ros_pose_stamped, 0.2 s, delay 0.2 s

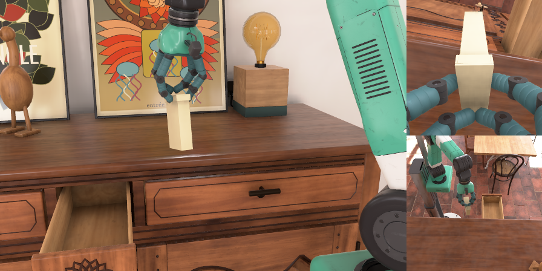R 338 -409 1340, 7 -25 -97, 98 22 1, 26, tips 19 -20 146, 18 22 146, -18 8 142, -18 -7 142. Camera 450 426 1480, -19 -94 -27, -98 20 0
pose: {position: {x: 0.3380, y: -0.4092, z: 1.3399}, orientation: {x: 0.620, y: 0.774, z: -0.075, w: 0.105}}
gripper: {position: 0.0257}
thumb: {thumb_x: 0.0187, thumb_y: -0.0202, thumb_z: 0.1464}
index: {index_x: 0.0184, index_y: 0.0215, index_z: 0.1463}
middle: {middle_x: -0.0184, middle_y: 0.0076, middle_z: 0.1418}
ring: {ring_x: -0.0184, ring_y: -0.0068, ring_z: 0.1416}

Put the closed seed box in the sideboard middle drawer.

pose: {position: {x: 0.4346, y: -0.3658, z: 1.3244}, orientation: {x: 0.681, y: 0.729, z: -0.041, w: 0.053}}
gripper: {position: 0.0107}
thumb: {thumb_x: 0.0187, thumb_y: -0.0091, thumb_z: 0.1426}
index: {index_x: 0.0204, index_y: 0.0040, index_z: 0.1403}
middle: {middle_x: -0.0184, middle_y: 0.0063, middle_z: 0.1414}
ring: {ring_x: -0.0184, ring_y: -0.0062, ring_z: 0.1413}
